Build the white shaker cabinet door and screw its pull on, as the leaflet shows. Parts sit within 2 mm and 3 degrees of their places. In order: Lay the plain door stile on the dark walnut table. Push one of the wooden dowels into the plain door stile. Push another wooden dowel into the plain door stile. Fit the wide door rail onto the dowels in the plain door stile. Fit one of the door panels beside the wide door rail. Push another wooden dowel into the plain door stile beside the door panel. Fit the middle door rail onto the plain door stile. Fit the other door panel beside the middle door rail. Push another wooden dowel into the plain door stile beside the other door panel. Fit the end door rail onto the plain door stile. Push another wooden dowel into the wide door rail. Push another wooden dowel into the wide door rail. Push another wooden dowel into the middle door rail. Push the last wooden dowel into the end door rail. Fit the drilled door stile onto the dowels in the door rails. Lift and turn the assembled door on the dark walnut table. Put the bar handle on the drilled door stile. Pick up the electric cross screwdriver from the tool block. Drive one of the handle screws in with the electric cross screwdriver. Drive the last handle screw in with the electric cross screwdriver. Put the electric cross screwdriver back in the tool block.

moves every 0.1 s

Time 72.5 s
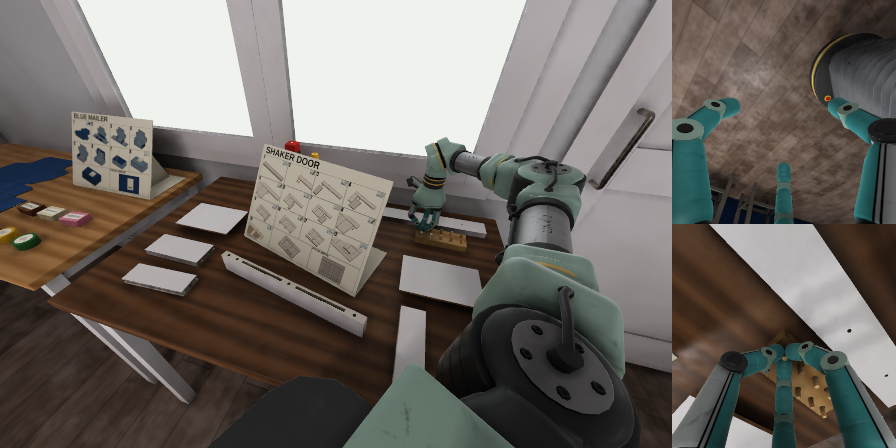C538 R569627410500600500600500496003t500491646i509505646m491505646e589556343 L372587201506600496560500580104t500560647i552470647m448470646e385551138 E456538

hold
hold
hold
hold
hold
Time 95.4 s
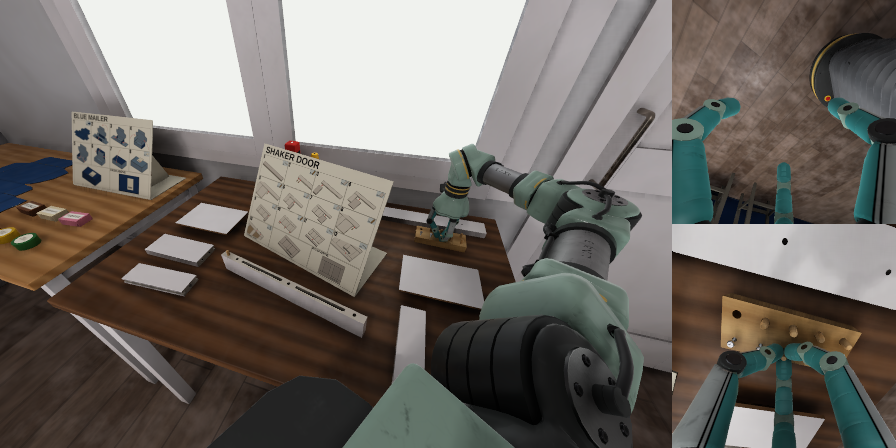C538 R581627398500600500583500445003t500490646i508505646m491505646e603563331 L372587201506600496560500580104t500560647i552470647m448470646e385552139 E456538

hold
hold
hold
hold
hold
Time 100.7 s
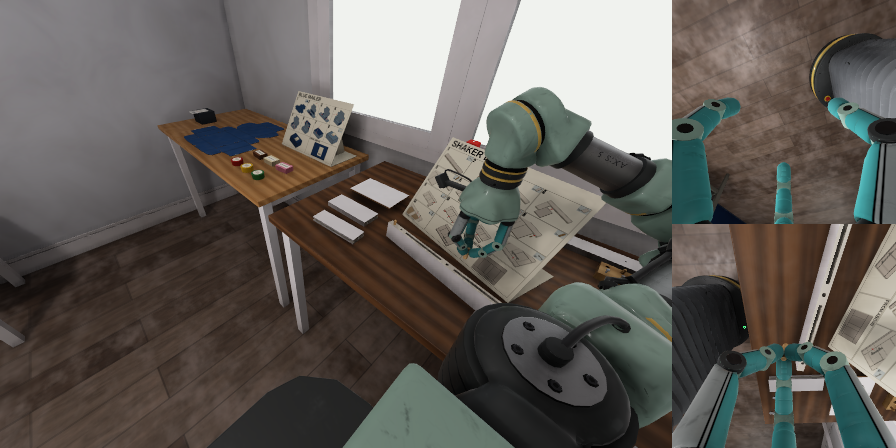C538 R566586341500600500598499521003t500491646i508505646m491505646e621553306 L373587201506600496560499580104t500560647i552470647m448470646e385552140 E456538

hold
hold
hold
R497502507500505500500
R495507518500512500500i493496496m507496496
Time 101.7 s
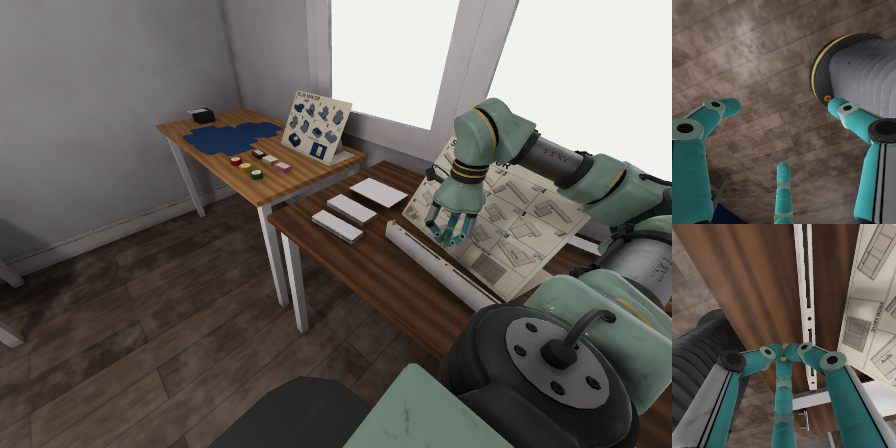C538 R560594358500600499599500484003t500491646i508505646m491505646e613555318 L372587201506600496560500580104t500560647i552470647m448470646e385552139 E456538

R483526562501539500500e472504540
R483525562501539500500e470501540
R483525562501539500500
R484525562501538500500
R484524559501536500500
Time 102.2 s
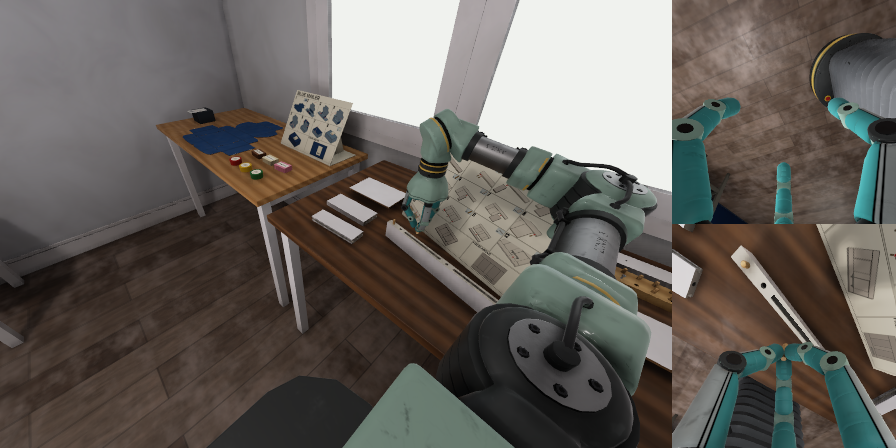C538 R553604383500600499578499437003t500491646i508505646m491505646e601555333 L372586201506600496560500580104t500560647i552470647m448470646e385552139 E456538

R486521551501531500500
R489516539501525500500
R494509524501516500500
hold
hold
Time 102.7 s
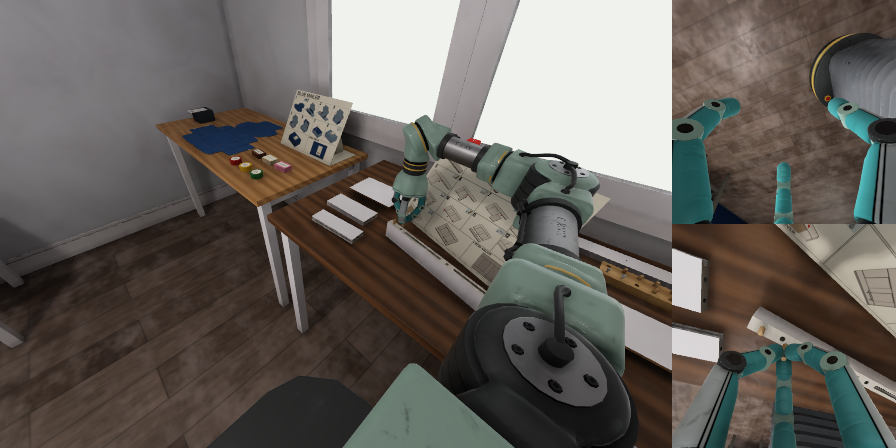C538 R549610398500600499554499416003t500491646i508505646m491505646e591555341 L372586200506600496560500580104t500560647i552470647m448470646e385552138 E456538

R500499500
R500499499501500500500
hold
hold
hold
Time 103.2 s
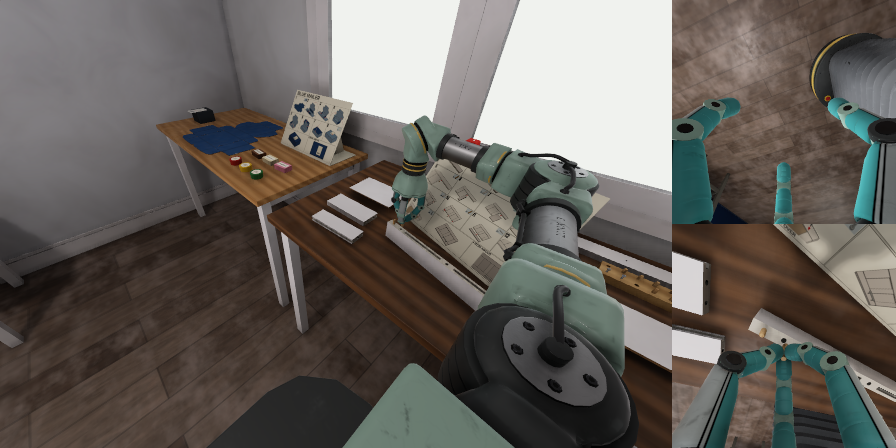C538 R549611398500600500553500415003t500491646i508505646m491505646e591555342 L372586201506600496560500580104t500560647i552470647m448470646e385552139 E456538

R501501499502500501500
R501503499504500503500
R501505499505500504500
R500505498506500505500
R500505498
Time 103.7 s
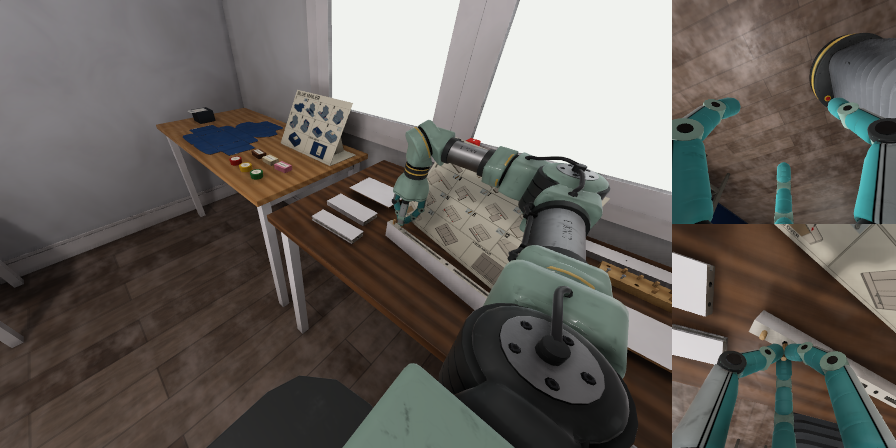C538 R549612398496600505553507416003t500491646i508505646m491505646e594556340 L372586201506600496560500580104t500560647i552470647m448470646e385552139 E456538

R500504498
R500503499
R500503499
hold
R501502499
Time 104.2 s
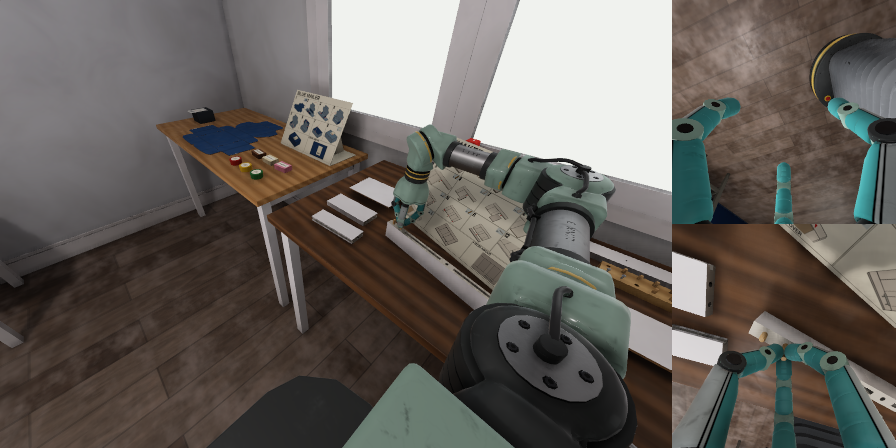C538 R549614398495600507553508416003t500491646i508505646m491505646e595556338 L372586201506600496560500580104t500560647i552470647m448470646e385552139 E456538

R501502499
hold
R500501499
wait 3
Rt500503498i497498498m504498498
Rt500501500i499500500m501500500
Rt500498500i501501500m499501500
Rt500497500i502501500m497501500
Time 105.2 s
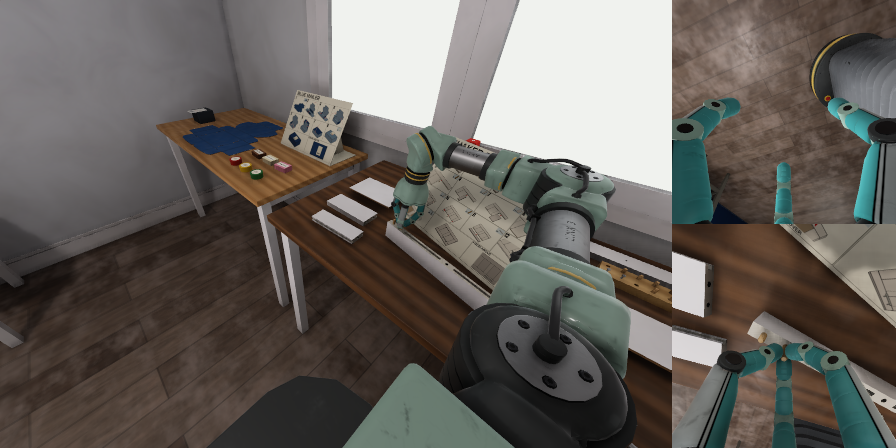C538 R549615398495600507553509416005t500490646i509505646m490506646e595556339 L372586201506600496560500580104t500560647i552470647m448470646e385552139 E456538

Rt500497500i502501500m497501500
Rt500498500m498501500
Ri502501500
Rt500499500
Rt500499500
Rt500499500m499501500
R501497499499500499500
R500493499497500498500
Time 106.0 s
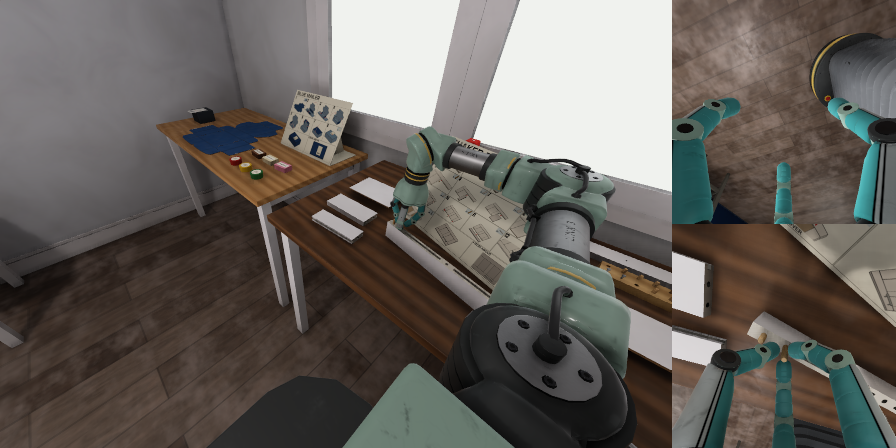C538 R549615398495600507553508416012t500486646i512507646m487507646e595556338 L372586201506600496560500580104t500560647i552470647m448470646e385552139 E456538

R499489499496500497500i501500501
R498487499495500496500
R498488499495500496500
hold
R500495499
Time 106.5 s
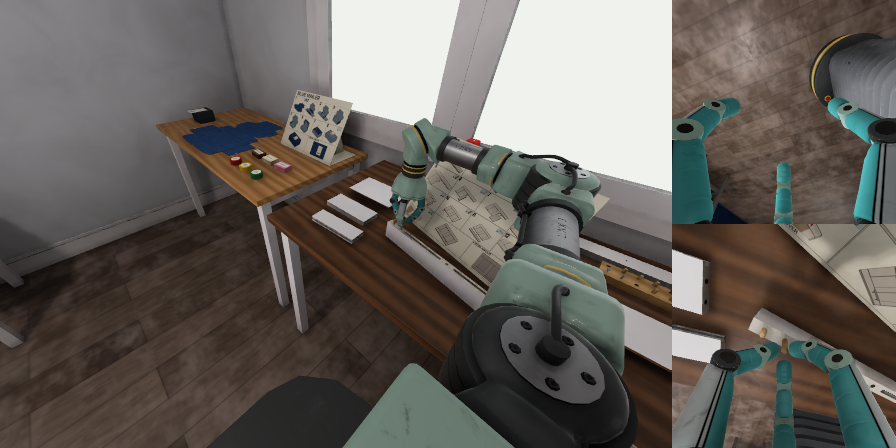C538 R549612398500600501553501415014t500486646i513507647m487508646e592556341 L372586201506600496560500580104t500560647i552470647m448470646e385552139 E456538

hold
hold
hold
Rt500503501i495498500m503498501
Rt500504501i495497500
Rt500505500i494497499m504498500
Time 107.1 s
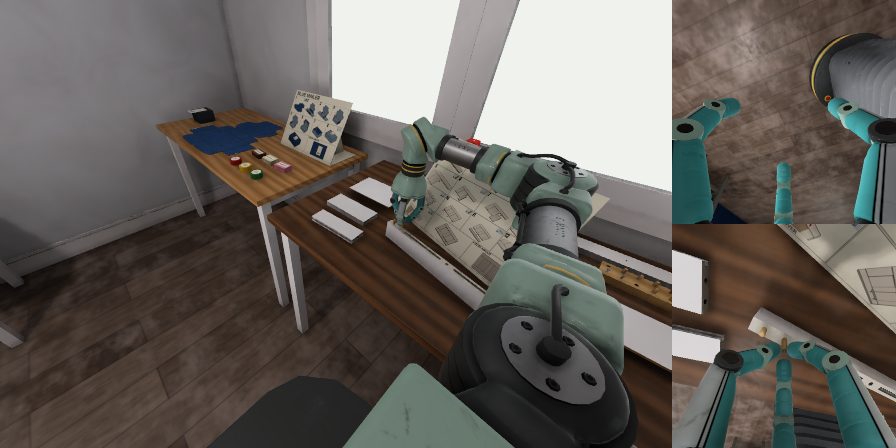C538 R549611398500600500553500415009t500488647i510506647m488507647e591556342 L372586201506600496560500580104t500560647i552470647m448470646e385552139 E456538

Rt500506499i494497499m505497499
Rt500506500i495497500m505497500
Rt500505500m505497500
Rt500502499i498499499m503498499
Rt500506497i493495496m507496496
Ri492495496
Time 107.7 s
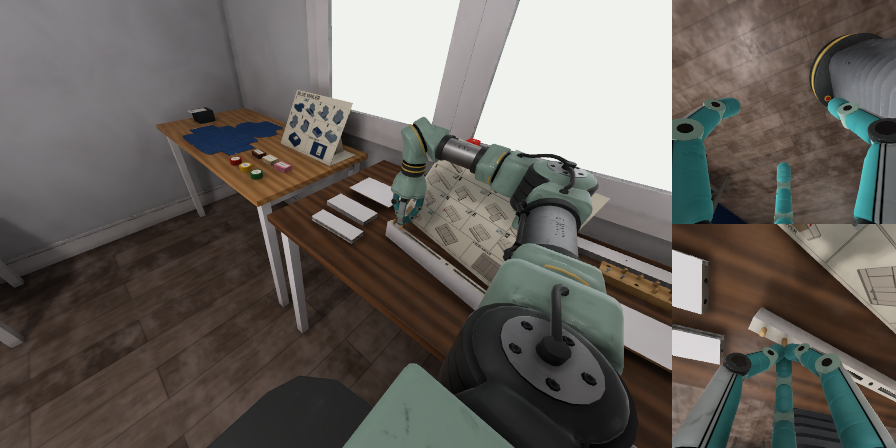C538 R549611398500600500553500415000t500493647i506504648m493504647e591556342 L372586201506600496560500580104t500560647i552470647m448470646e385552139 E456538

hold
hold
hold
hold
R501500499
R501502499
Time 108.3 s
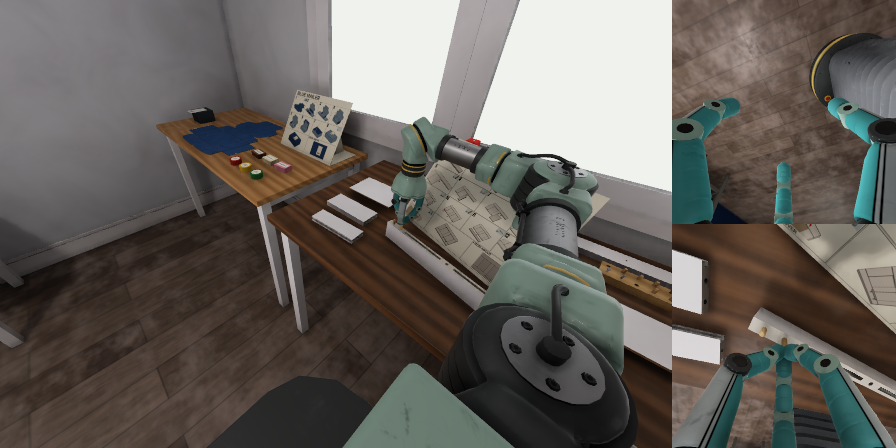C538 R549611398500600500553500415000t500493647i506504648m493504647e591556342 L372586201506600496560500580104t500560647i552470647m448470646e385552139 E456538

R501505499i494496496
R500507499t500505497
R500509500t500507496i491495494m509495495
R500511500i491494495
R501513500t500507497
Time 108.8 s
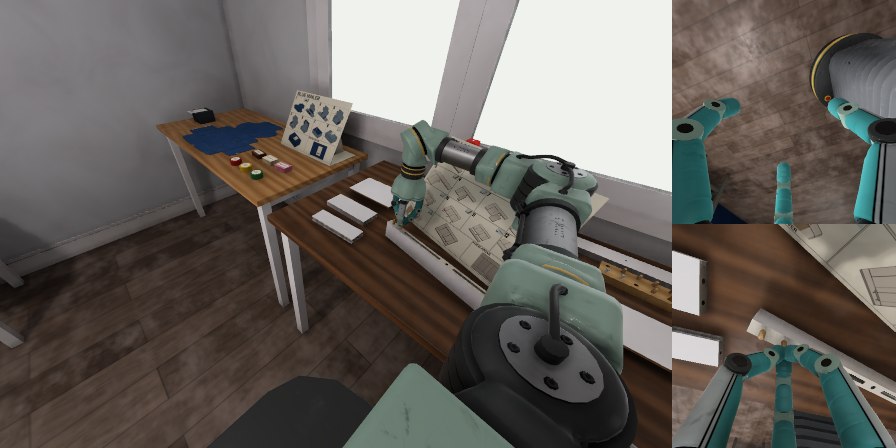C538 R549613398500600501553500415000t500495646i505504647m493503647e591556342 L372587201506600496560500580104t500560647i552470647m448470646e385552139 E456538

R501514500
R501516500
R501517500
R501518500
R501517500
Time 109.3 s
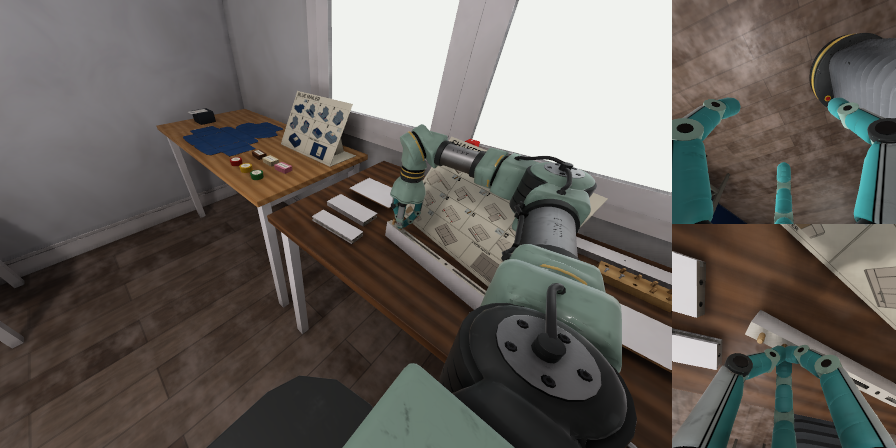C538 R549615399500600501553501415000t500496646i504504647m493504647e591556343 L372587201506600496560499580104t500560647i552470647m448470646e385552140 E456538

hold
hold
R502515500
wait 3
R501510499
R501504499
R501495499
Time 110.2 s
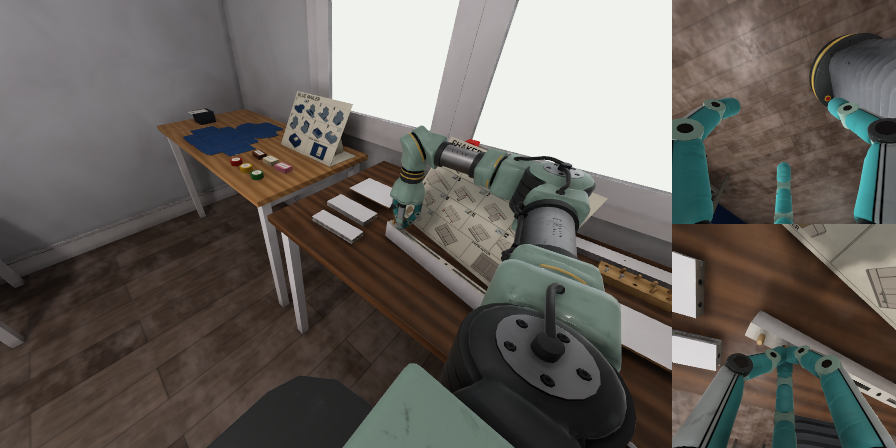C538 R549616399500600501553501415000t500497645i504505647m494505647e591557343 L372587201506600496560499580104t500560647i552470647m448470646e385552140 E456538

R500485499500500500500
R500478498
R500474497
R500479497t500507497i490492494m511494494
Rt500508496i489491492m512493493
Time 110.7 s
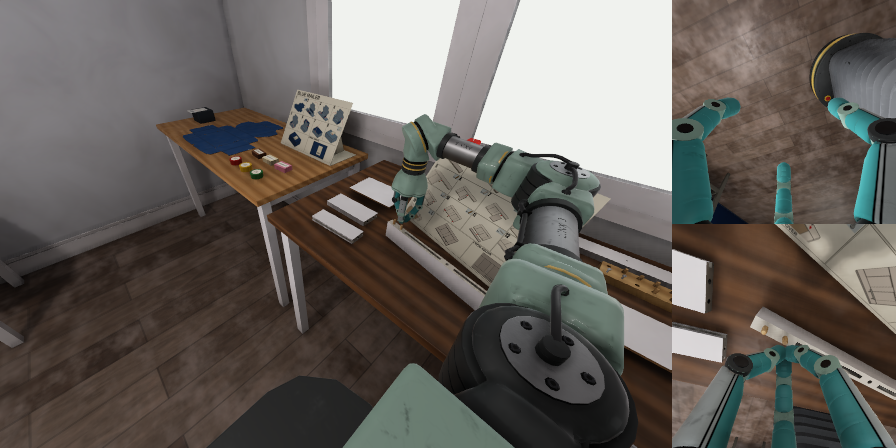C538 R549609398500600501553501415000t500495647i505505648m492504648e592555341 L372586201506600496560500580104t500560647i552470647m448470646e385552139 E456538

Rt500509495i488490491m513492492
Ri487490491
Rt500511494i486489490m515492490
Rt500509495i488491492m513493492
R501496502500501500500t500502498i494494495m508496495e496497502
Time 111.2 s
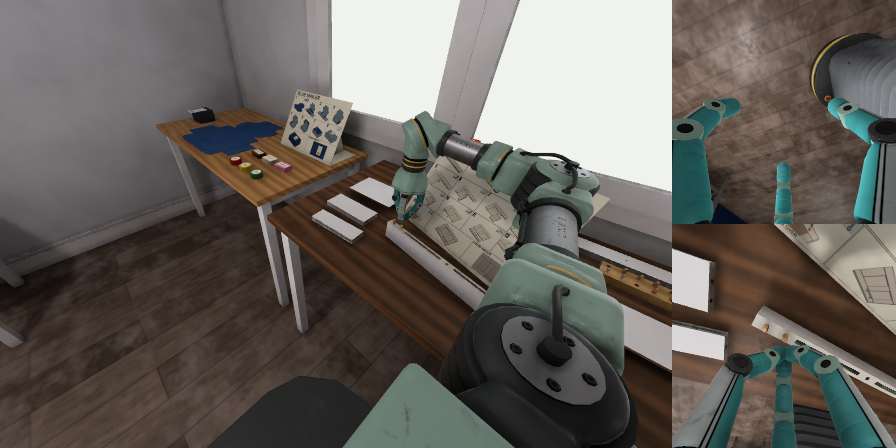C538 R548608398500600501553501415000t500495647i505505648m493504648e591555341 L372586201506600496560500580104t500560647i552470647m448470646e385552139 E456538

R501492508500502500500t500479502i515507501m487508501e492495505
R502489515500504500500t500456502i538520501m463522501e487494508
R502487519500505500500t500454501i542524501m458526500e483495511
R502489517i533519499m466520498e484496510
Rt500482497i519511497
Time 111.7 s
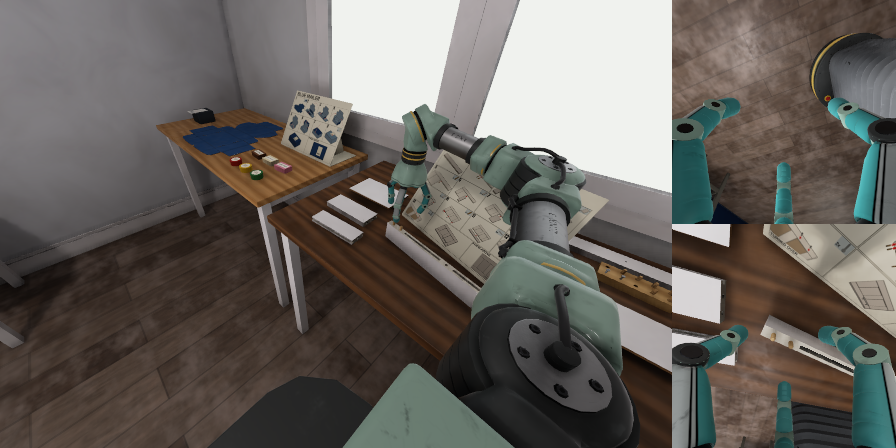C538 R549605404500600500549501413092t500446648i546527649m452528648e587554344 L372587200506600496560500580104t500560647i552470647m448470646e385552138 E456538

R501495504500501500500t500491498
Rt500495499
Rt500499500i502500499
hold
Rm500499500 B500499501
B504493508
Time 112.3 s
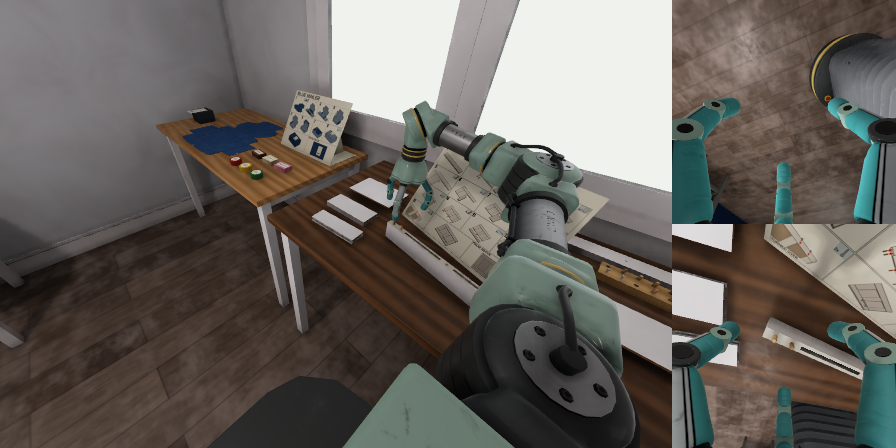C538 R549604405500600500549501413105t500440647i552530647m448530647e587553345 L372587201506600496560500580104t500560647i552470647m448470646e385552139 E456538

B512481521
B520468536
B527457547
B531451554
B533449556
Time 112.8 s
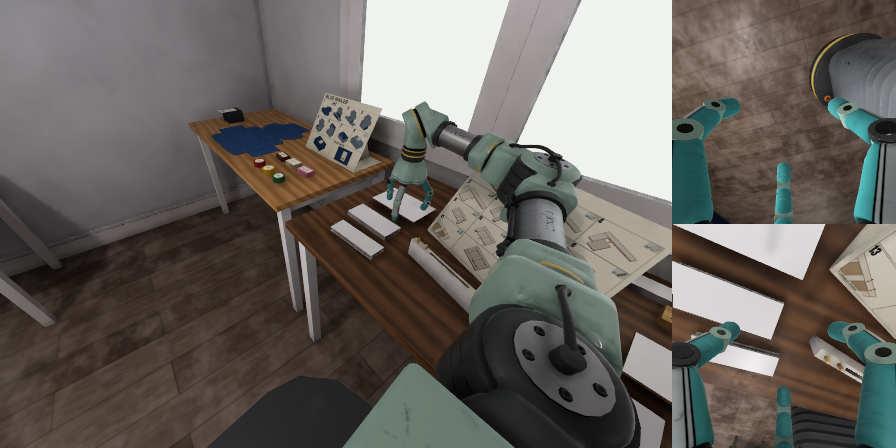C538 R549604405500600501549501413105t500440647i552530647m447530647e585554351 L373587202506600496560499580104t500560647i552470647m448470646e387552141 E456538

B531452554
B526459546
B519470534
B510484519
R500495495
